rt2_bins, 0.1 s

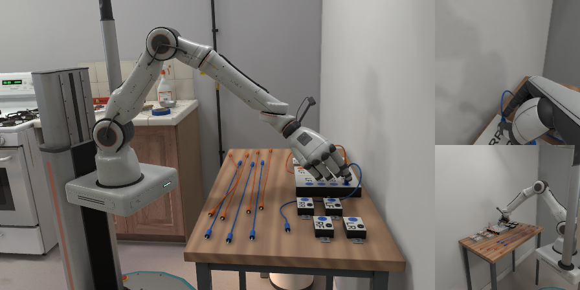R 800 201 929, 53 34 -78, 59 -81 5, 3, tips 22 49 176, 22 84 178, 9 61 101, -14 57 89, -31 55 80. Base. Camera 1008 -889 1347, -49 83 -28, 87 50 -6

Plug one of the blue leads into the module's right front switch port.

0 123 124 133 123 129 131 238 128 128 128 128 128 128 128 129 129 128 128 129 128 128 129 128 128 128
